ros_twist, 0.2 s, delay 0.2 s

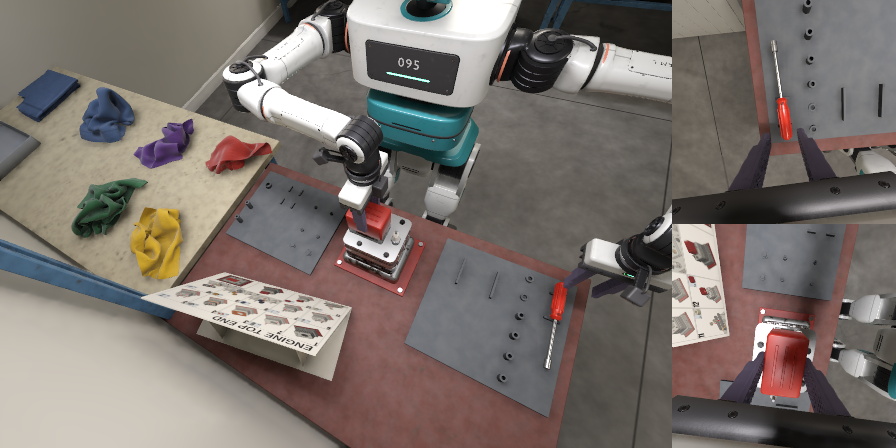R 416 21 221, 0 0 -100, -100 1 0, 60. L 342 507 122, 0 0 -100, 5 -100 0, 44. Base. Camera 724 209 866, -35 -34 -88, -47 87 -15

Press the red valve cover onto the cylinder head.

right_twist: {linear: {x: 0.000, y: 0.000, z: -0.017}, angular: {x: 0.00, y: 0.00, z: 0.00}}
right_gripper: {position: 0.039}
left_twist: {linear: {x: 0.000, y: 0.000, z: 0.000}, angular: {x: 0.00, y: 0.00, z: 0.00}}
left_gripper: {position: 0.044}
cmd_vel: {linear: {x: 0.000, y: 0.000}, angular: {z: 0.00}}
